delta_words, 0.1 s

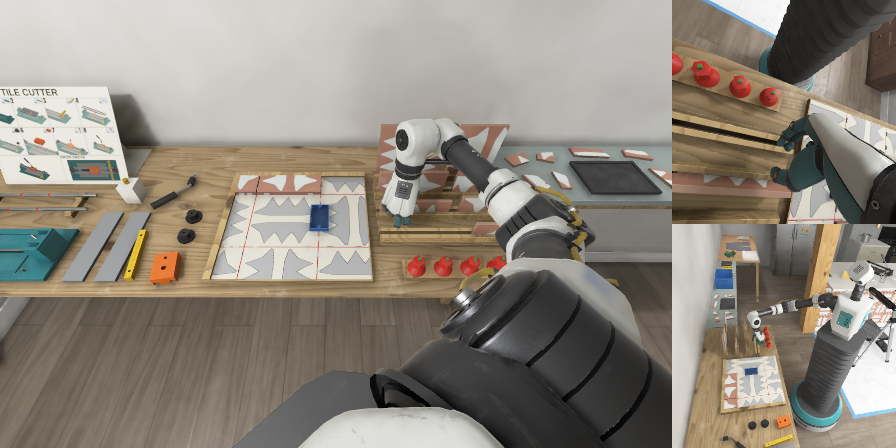R 181 604 548, 16 88 44, -30 47 -83, 32, tips 14 23 125, 23 70 125, 6 70 125, -10 40 66, -22 39 59. Base. Head -40 50. Camera 706, 0 77 64, 100 0 0

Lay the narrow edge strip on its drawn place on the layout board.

R right 4 down 2 away 15 tipaway 4 ccw 13 tipleft 1 close 8t501505500i500497500m500497500r500500500l500501499 B500500500
